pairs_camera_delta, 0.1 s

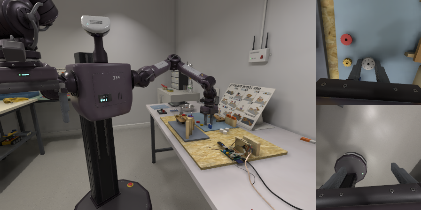R -271 41 340, 3 97 23, -73 18 -66, 110. L 349 125 1066, 3 97 23, 97 -8 21, 31. Base. Camera 410, -3 -97 -23

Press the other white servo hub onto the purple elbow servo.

R: position x=+0 y=+0 z=+0 rotation rx=+0.0 ry=+0.0 rz=-0.1 | L: position x=-1 y=-10 z=-4 grip=-31 | base forward=+0 left=+0 turn_left=+0.0
